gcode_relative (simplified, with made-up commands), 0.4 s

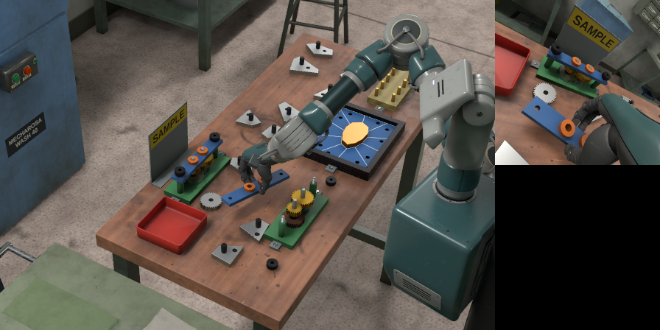R 527 -18 62, -3 1 -100, 99 -15 -3, 26, tips 15 27 124, 23 69 125, 6 68 125, -10 43 55, -22 42 51. Base. Camera -361 1112 1347, 48 -59 -65, -76 -65 3

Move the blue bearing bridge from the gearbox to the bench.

G91 G1 X0.1 Y-0.4 Z-38.8 A-0.1 B0.0 C-0.3 S11.2
